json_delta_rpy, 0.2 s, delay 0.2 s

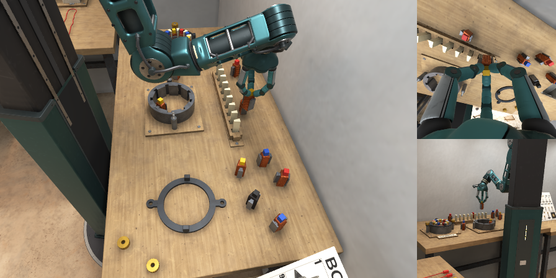R 402 122 169, 0 0 -100, 16 -99 0, 11, tips 0 -14 152, 12 7 151, -11 6 150. Base. Camera 316 -465 665, -3 62 -78, 99 11 5

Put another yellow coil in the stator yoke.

{"arm": {"position": {"x": -54.2, "y": 23.1, "z": 0.1}, "rotation": {"roll": 0.1, "pitch": 0.1, "yaw": -4.3}, "grip": 0.00, "middle": {"middle_x": -1.0, "middle_y": 0.4, "middle_z": 1.4}}}
